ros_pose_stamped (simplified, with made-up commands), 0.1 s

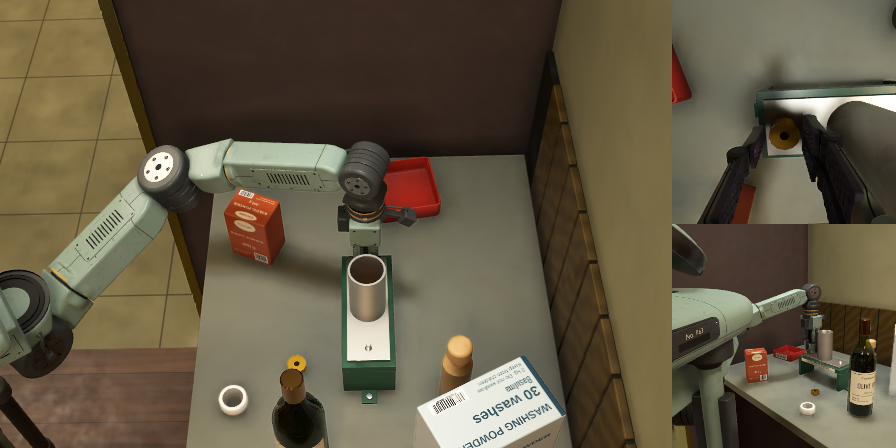R 795 -191 128, 0 0 -100, -59 -81 0, 41. Base. Camera 300 -946 1442, 30 52 -80, 84 -55 -4
pose: {position: {x: 0.7948, y: -0.1908, z: 0.1281}, orientation: {x: 0.951, y: -0.310, z: 0.001, w: 0.001}}
gripper: {position: 0.0414}
base: {forward: 0.0000, left: 0.0000, turn_left: 0.000}

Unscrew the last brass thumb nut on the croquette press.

pose: {position: {x: 0.7948, y: -0.1908, z: 0.1281}, orientation: {x: 0.852, y: -0.523, z: 0.001, w: 0.001}}
base: {forward: 0.0001, left: 0.0002, turn_left: 0.000}
